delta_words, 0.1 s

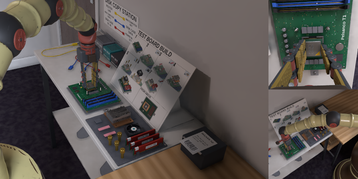R -172 785 1237, 1 100 0, -86 1 -51, 33. Camera 830, 2 55 83, 100 -4 0

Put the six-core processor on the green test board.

R right 1 down 2 away 1 close 9
